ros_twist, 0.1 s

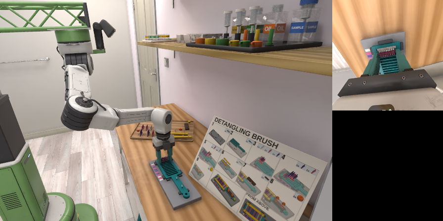R 643 -271 47, 0 0 -100, 100 6 0, 46. Base. Camera 412 -997 620, 30 87 -38, 94 -34 -4

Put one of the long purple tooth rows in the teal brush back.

twist: {linear: {x: 0.002, y: 0.000, z: 0.022}, angular: {x: 0.00, y: 0.00, z: 0.00}}
gripper: {position: 0.053}
cmd_vel: {linear: {x: 0.000, y: 0.000}, angular: {z: 0.00}}
